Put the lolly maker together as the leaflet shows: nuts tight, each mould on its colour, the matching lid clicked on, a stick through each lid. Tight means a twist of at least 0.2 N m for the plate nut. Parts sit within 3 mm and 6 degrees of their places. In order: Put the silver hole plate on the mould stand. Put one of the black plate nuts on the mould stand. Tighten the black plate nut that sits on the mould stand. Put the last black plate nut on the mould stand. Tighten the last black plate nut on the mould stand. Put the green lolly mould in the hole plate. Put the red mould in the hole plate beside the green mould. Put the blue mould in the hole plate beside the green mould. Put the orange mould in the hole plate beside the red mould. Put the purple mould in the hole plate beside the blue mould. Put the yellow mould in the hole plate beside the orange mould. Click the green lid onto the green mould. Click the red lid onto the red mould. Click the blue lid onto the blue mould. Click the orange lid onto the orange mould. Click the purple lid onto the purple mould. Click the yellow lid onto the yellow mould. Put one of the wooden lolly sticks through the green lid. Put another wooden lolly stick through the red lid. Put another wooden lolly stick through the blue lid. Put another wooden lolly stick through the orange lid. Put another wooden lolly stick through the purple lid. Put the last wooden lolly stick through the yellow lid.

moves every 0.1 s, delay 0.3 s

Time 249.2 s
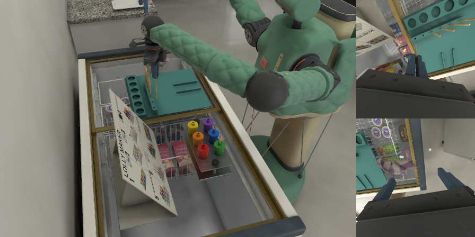C541 R453659654500600500468500595110e554615730 L478673509499600500533500594005e565623420

L532487451500496500500e538507472
L532487451500496500500e539508474
L532487451500497499500e539509476
L532487451500497499500e539510478
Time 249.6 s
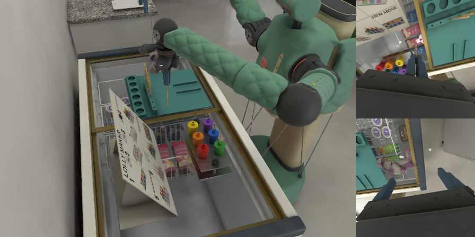C541 R453659654500600500468500595110e554615730 L492667486499600500526500597005e587624402

L533488450499496500500e540512479
L532490451499496500500e539513481
L532491450500496500500e540514482
L532495451500495499500e539516483
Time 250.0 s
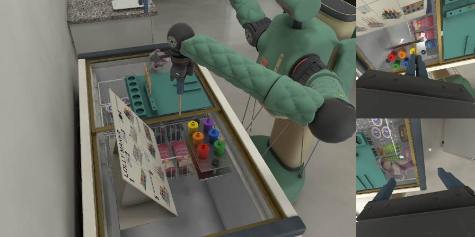C541 R453659654500600500468500595110e554615730 L504662468500600501522500598005e602626394

L531501453500494499500e537519484
L526509461500495500500e530519488
L519515471500496500500
L511515484
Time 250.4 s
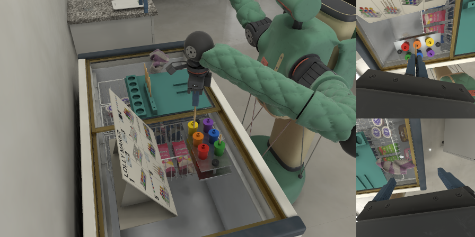C541 R453659654500600500468500595110e554615730 L518660445500600500514500599005e624634384

L505512493499499500500
L502506499
hold
hold
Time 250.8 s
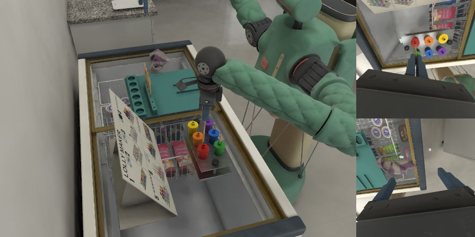C541 R453659653500600500468500595110e554615730 L523666437500600500510500599005e632640380

hold
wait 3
L501499500
hold
L501499500
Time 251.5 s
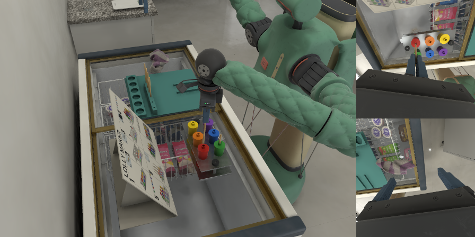C541 R453659654500600500468500595110e554615730 L523667437500600500510500599005e633640380

hold
L501500500
L502504500
L503510500
L502515500
L502521499
L501531499e500510497
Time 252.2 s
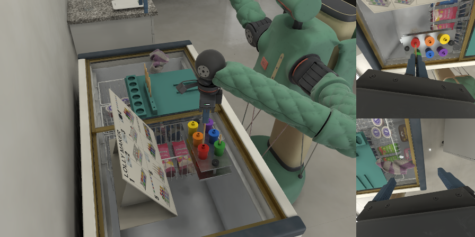C541 R453659654500600500468500595110e554615730 L523669437500600500510500599005e633641380

L501540499e500512497
L501542500e499513497
L502539500e498514497
L501527500e497510498
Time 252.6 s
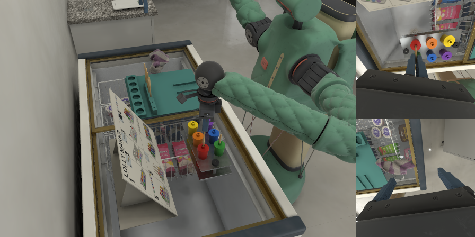C541 R453659654500600500468500595110e554615730 L523682437500600500510500599005e634646379

L502517500e497506499
L501506500
L501500500
hold
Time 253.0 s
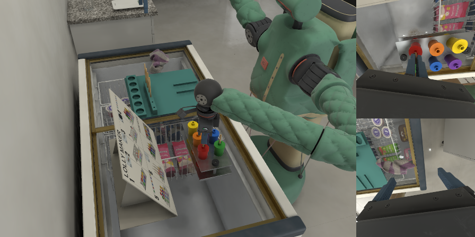C541 R453659653500600500468500595110e554615730 L523695437500600500510500599005e634650378

hold
L501499500500500500517
hold
hold
hold
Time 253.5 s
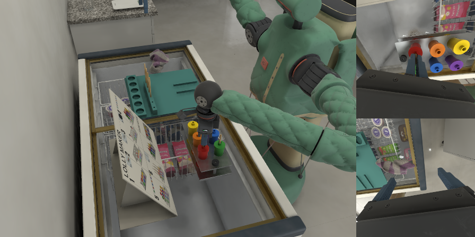C541 R453659654500600500468500595110e554615730 L523695437500600500510500599005e634650378

L501496499
L501490499
L501480500
L501469502
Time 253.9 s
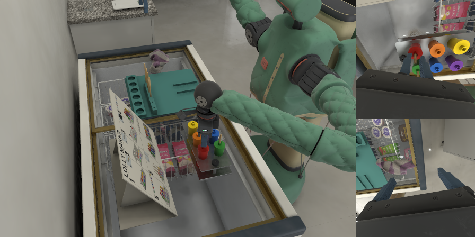C541 R453659654500600500468500595110e554615730 L523695437500600500510500599022e634650378

L496464508500499500500
L489464520500498500500e475478509
L481471532500497500500e463474513
L476480542500497500500e457475515
